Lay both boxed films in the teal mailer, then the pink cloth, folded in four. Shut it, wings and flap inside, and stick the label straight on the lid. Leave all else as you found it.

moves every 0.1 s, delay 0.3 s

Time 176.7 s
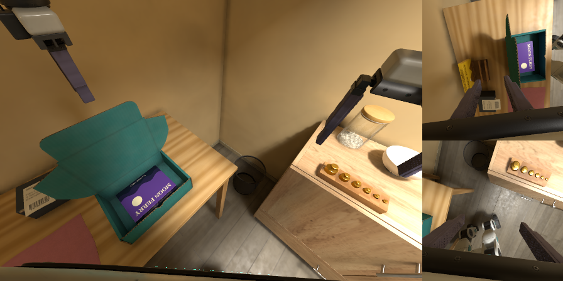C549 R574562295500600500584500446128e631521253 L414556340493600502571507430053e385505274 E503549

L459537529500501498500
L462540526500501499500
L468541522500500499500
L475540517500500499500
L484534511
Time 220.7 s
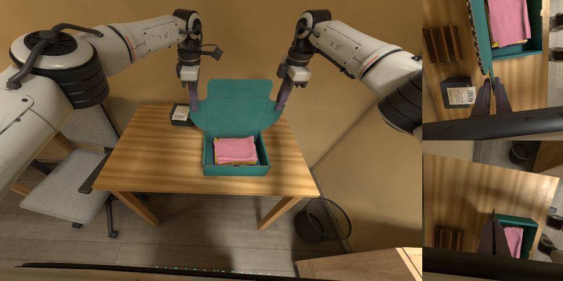C549 R566591372500600502499502400002e582532298 L485591373500600502499502400011e449525305 E503549

R500500500501501500506 L500500500500499500500
R499501497502505500500 L500500497502494500500
R499501494503511501500 L500500494503489499500
R498502491505517501500 L501501490505483499500
R498502489506521502500 L502502488506479498506
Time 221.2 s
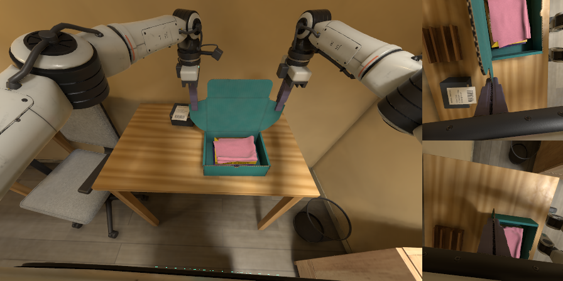C549 R566591371500600502497502400002e584533297 L485591372500600502501502400002e446524305 E503549

R497503487506523503500 L503502486506477497500
R496503487506524504500 L504503487505476496500
R495504488505524504500 L505503488505476496500e486488496
R494504488505523505500 L506503488505476496500
R493504488505523505500 L507504487505476495500
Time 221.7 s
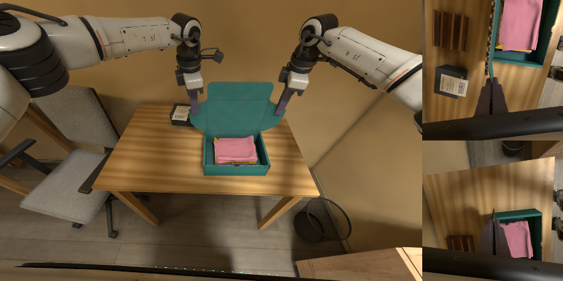C548 R565592365500599512463511408003e600536290 L485592366500599512535511407002e432518304 E503549

R493504489505523505500 L507504488504477495500
R492504490504523506500 L508503490504477494500
R492504491504523506500 L508504491504477494500
R491504492504523507500 L508504492504477494500
R491504493504523507500 L509504493504477493500
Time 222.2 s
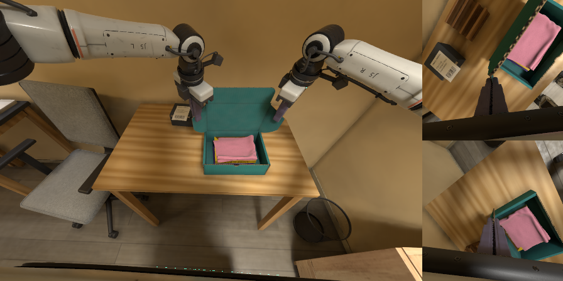C548 R562594359500598522426515434003e608539285 L488594359500598522573515433003e428513302 E503549

R491505493504522507500 L509504493504477493500
R491505493505522508500 L509504493505477493500
R491506492506522508500 L509505493506478492500e505492498
R491506492506521508500 L509505492506478492500
R491508492507520509500 L509507491507479491500
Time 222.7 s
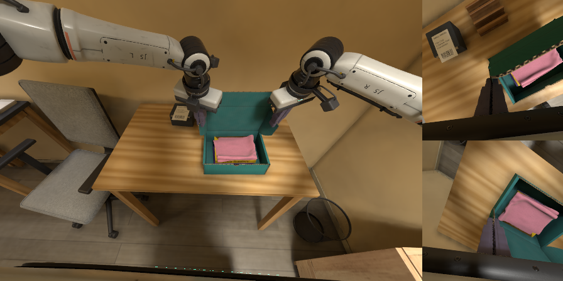C549 R558596354500595530404509472002e611543281 L493596354500595530595509471003e429510301 E503549

R492511490510519508500 L508509490510481492500
R496516486514512506500 L504515487514487495500
R499521484516505503500 L502520484516494497500
R500524484515502501500 L500522484515498499500
R500523486512500500500 L499522487513499500500
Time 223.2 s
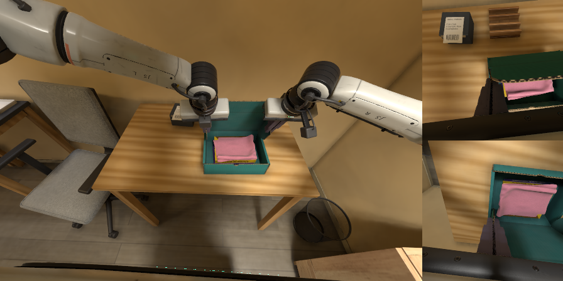C549 R553600349500588547401495510003e617549275 L497600349500588547600495509003e434506300 E503549

R501520490508499499500 L499519490509500500500
R501515493505499499515e504506492 L500514493505500501500e512510503
R501509496502500500500 L500508496501500501500e508504501
R500505498499500500500 Le502500500
hold
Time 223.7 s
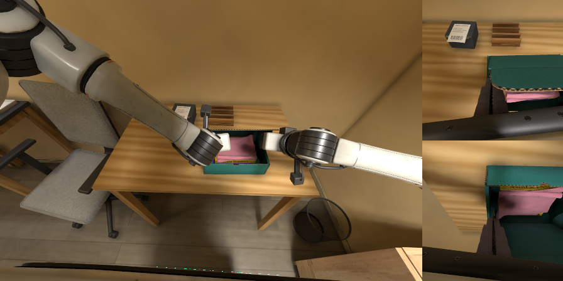C548 R553610343500572569401491509003e622557266 L497610343501572569599491508003e442512303 E503549

hold
hold
R501498499
R501492493
R502486487
